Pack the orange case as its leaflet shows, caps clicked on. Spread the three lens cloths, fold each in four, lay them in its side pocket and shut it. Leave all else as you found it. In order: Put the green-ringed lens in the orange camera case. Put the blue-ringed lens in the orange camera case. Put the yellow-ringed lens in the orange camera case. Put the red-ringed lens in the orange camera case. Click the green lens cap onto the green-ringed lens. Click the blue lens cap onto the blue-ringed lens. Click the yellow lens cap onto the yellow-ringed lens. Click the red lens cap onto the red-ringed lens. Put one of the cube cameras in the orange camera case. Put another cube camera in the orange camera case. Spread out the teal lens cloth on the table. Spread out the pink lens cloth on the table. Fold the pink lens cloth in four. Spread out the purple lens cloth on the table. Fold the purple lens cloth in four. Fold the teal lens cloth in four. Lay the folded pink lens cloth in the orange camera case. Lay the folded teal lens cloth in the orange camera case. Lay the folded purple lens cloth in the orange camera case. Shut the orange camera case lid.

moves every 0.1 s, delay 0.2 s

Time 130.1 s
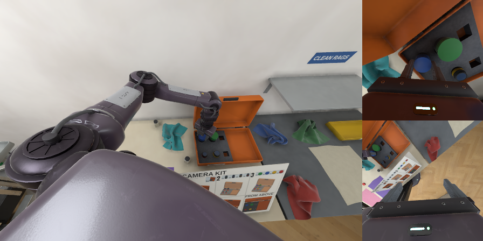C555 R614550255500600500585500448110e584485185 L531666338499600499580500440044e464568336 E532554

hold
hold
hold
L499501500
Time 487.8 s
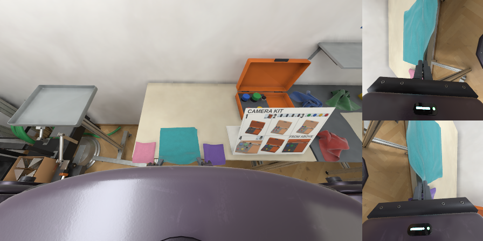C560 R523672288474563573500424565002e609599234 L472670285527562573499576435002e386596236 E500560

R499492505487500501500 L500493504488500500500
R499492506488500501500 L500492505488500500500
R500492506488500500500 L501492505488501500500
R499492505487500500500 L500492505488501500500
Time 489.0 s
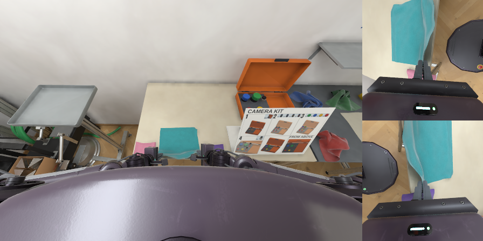C560 R522663294474588539501460592002e618587244 L472662290527588540499541409002e376581246 E500560

L500500499
hold
hold
hold
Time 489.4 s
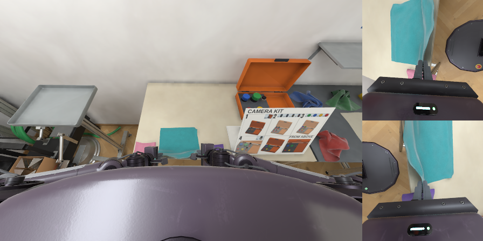C560 R522663294474589538501461592002e617587244 L472662290527588539499541409002e376581246 E500560

R499500497 L501500497
hold
R500499498 L500499498
hold
hold
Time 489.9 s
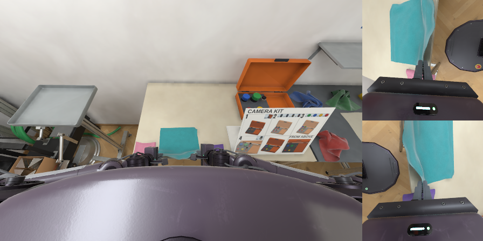C560 R522663294474589538501461592002e617587244 L472662290527588539499540409002e376581246 E500560

hold
R500499500499500500500
R500499501 L500499501498500500500
R499498502497500500500 L501498503496501500500
R499496504495500500500 L500497505495501500500
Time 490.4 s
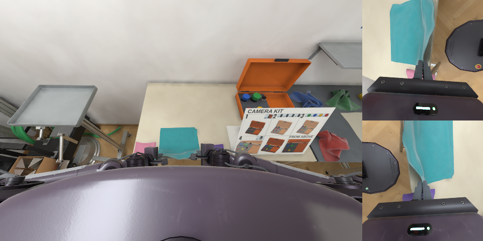C560 R522663294474589537501461592002e617588245 L472662290527588538499540408002e376581246 E500560

R500494507493500500500e492508512 L498497507493500500500
R501493509491500500500e488512517 L498496509491500500500
R502494511489500500500e484516520 L498495512489500501500
R502494512488500500500 L497496514488500501500e514511527
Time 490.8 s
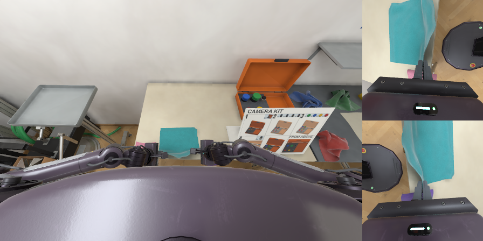C560 R522661297473592529501470596002e614591249 L472661294528592529499530405002e378583251 E500560

R502494513488500500500 L497496515488500501500
R501496514487500499500e482506533 L498497516487500501500
R500498515487500499500e484500537 L499498516487500500500
R500499517488500500500e486494536 L499499519488500500500e516502529
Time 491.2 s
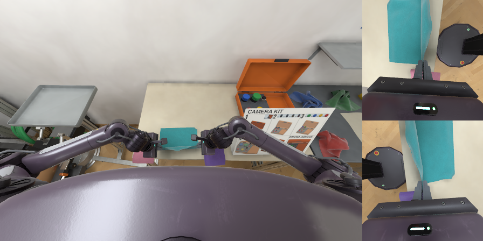C560 R522659303473596511501489599002e606596260 L471660301527596511499512401002e385587262 E500560

R499501520488500500500e486492534 L499502521488501501500e516495534
R499503521488499500500e484491533 L499504523488501501500e516491536
R499505522488499500500e484488533 L499506524488500500500e518489535
R499507523489500500500e483485533 L499507525488500500500e520487534
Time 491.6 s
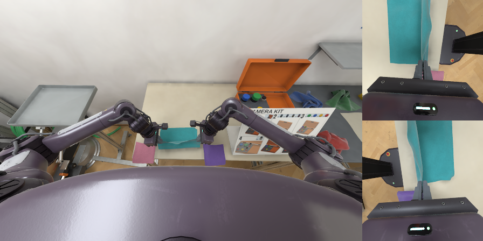C560 R522660312473596493501508600002e600593275 L471660310526596493498493400002e391586275 E500560

R499509523490500500500e481484532 L499508524489500500500e522487533
R499511522490500500500e478484530 L499511523490500500500e525487531
R499514521492500500500e475485528 L499514523492500500500e527488529
R499516520493500500500e473486526 L499516522493500500500e530489527
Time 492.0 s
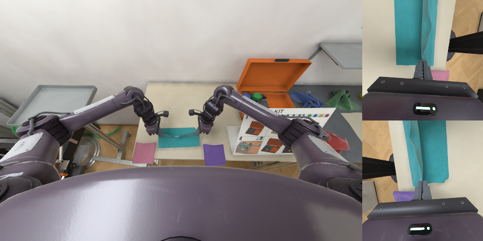C561 R522664322473593477501524597002e592586289 L470665321527593476498475403002e401580289 E500560

R500517517494501500500e472489522 L499517519494500501500e531492523
R500516515495501500500e471491518 L499515516496500501500e531494519
R500513510496500500500e472494514 L500513511497500500500e527496515
R500510506e476497510 L499511506497500500500e524497511
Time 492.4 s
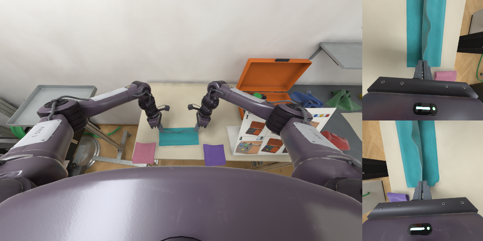C561 R521671331473591467501534594002e580581298 L470672330526591467498466406002e413576299 E500560

R500507503499500500500e482498507 L499507503e519497508
R500504501499500500500e486497505 L500504501e513498506
L500501500
hold
